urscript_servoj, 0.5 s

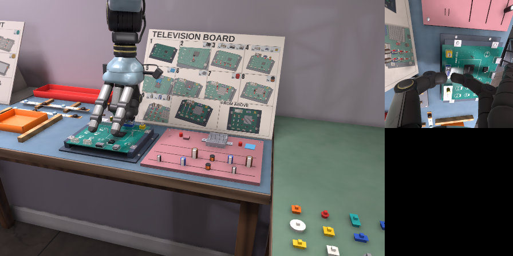R joints 41 55 42 101 -46 51 -151, 688 -128 38, -12 1 -99, -99 9 12, 5, tips 0 -15 158, 30 123 158, 0 13 160, -30 123 159. Torso joints 526. Camera -27 -426 379, 89 14 -43, 16 -99 2
servoj([0.7181, 0.9566, 0.7352, 1.7661, -0.8029, 0.8946, -2.6309])
rq_move(246)
set_thumb([0.000, -0.015, 0.158])
set_index([0.030, 0.123, 0.158])
set_middle([0.000, 0.013, 0.160])
set_ring([-0.030, 0.123, 0.159])
set_torso([0.526])

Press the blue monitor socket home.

servoj([0.7348, 0.9175, 0.7219, 1.8353, -0.8560, 0.7739, -2.5835])
rq_move(255)
set_thumb([0.000, -0.011, 0.157])
set_index([0.030, 0.122, 0.159])
set_middle([0.000, 0.007, 0.160])
set_ring([-0.030, 0.122, 0.159])
